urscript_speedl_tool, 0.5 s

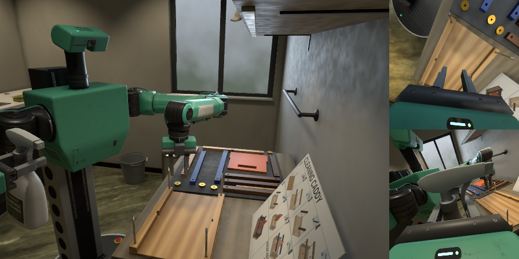R -404 268 584, 44 1 90, 89 17 -43, 51. L -52 410 789, -1 100 -1, 99 1 12, 37. Base. Camera 581, 0 31 95, 100 0 0

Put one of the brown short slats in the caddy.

speedl(in_tool([0.000, 0.000, 0.000, 0.00, 0.00, 0.00]), a=5) # right
rq_move(148) # right
speedl(in_tool([0.040, 0.169, -0.002, -0.01, 0.00, -0.69]), a=5) # left
rq_move(170) # left
set_base([0.000, 0.000, 0.000])
